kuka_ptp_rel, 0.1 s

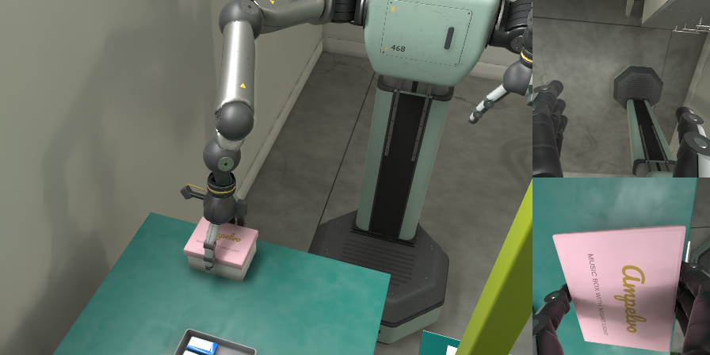R joints 104 30 -125 61 -62 18 -56, 709 -326 48, 17 0 -99, -99 0 -17, 108, tips 0 -64 145, 23 62 146, 0 62 147, -23 62 147. L joints 156 41 -124 122 -77 46 -108, 408 218 300, 0 0 -100, 0 -100 0, 126, tips 0 76 145, 23 -74 147, 0 -74 147, -23 -74 147. Torso joints 741. Camera 1443 33 991, -70 -24 -67, -32 95 0

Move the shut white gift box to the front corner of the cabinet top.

R: GRIP(99.5)
R: SET_thumb({thumb_x 0.0, thumb_y 3.4, thumb_z 0.0})
R: SET_index({index_x 0.0, index_y -3.5, index_z 0.0})
R: SET_middle({middle_x 0.0, middle_y -3.2, middle_z 0.0})
R: SET_ring({ring_x 0.0, ring_y -3.6, ring_z 0.0})
